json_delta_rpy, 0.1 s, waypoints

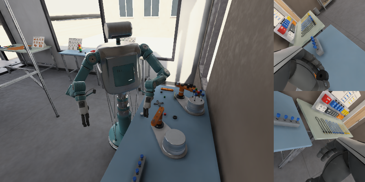R 450 -395 253, 0 0 -100, 98 -20 0, 59, tips 15 10 124, 21 84 125, 4 84 126. L 502 9 178, 0 0 -100, -78 62 0, 24, tips 15 -27 124, 21 -66 125, 4 -66 125. Base. Camera 1155 -378 852, -77 37 -53, 45 89 -3

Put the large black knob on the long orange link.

{"right": {"position": {"x": 0.0, "y": 0.1, "z": 0.1}, "grip": 0.62, "thumb": {"thumb_x": 0.1, "thumb_y": -0.6, "thumb_z": 0.0}, "index": {"index_x": 0.0, "index_y": -0.3, "index_z": 0.0}, "middle": {"middle_x": 0.0, "middle_y": 0.2, "middle_z": 0.0}}, "left": {"position": {"x": 5.2, "y": 64.8, "z": 33.6}, "rotation": {"roll": 0.4, "pitch": 0.3, "yaw": -9.7}, "grip": 0.10, "thumb": {"thumb_x": 2.3, "thumb_y": -19.9, "thumb_z": -5.7}, "index": {"index_x": -0.7, "index_y": 13.4, "index_z": -4.0}, "middle": {"middle_x": 0.3, "middle_y": 5.9, "middle_z": -1.9}}, "base": {"forward": 0.1, "left": 0.0, "turn_left": 0.0}}
